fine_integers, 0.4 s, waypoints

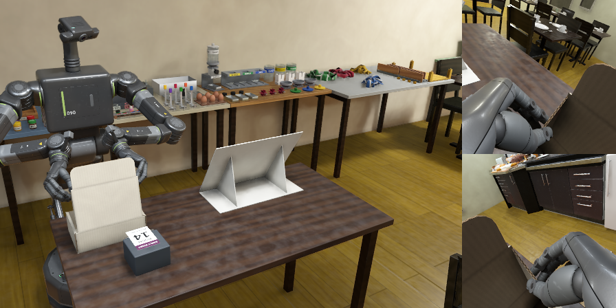R 583 -156 185, 71 38 -59, 50 -87 4, 1, tips 17 39 124, 21 57 126, 5 52 125, -12 47 120, -27 50 109. L 583 63 185, 71 -38 -59, -49 -87 -3, 1, tips 18 -36 125, 22 -53 127, 5 -50 124, -12 -45 121, -28 -49 109. Base. Camera 1910 -323 885, -79 47 -40, 50 87 3
58336,-15580,18521,-25433,-7014,-12973,74,1744,3897,12416,2110,5704,12579,451,5239,12523,-1240,4748,12045,-2718,4959,10921,58349,6279,18540,25491,-6866,12993,55,1787,-3586,12490,2168,-5331,12651,454,-4952,12410,-1247,-4541,12061,-2755,-4940,10935,0,0,0

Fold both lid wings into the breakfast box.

55876,-14990,15503,-25202,-7180,-13487,46,1381,5192,11917,2019,4688,12253,439,4886,12341,-1238,4731,12036,-2725,4952,10921,55775,5649,15562,25304,-7033,13530,0,1474,-5149,11965,1974,-4090,12171,456,-4937,12403,-1211,-4561,12086,-2762,-4933,10935,0,-4,1
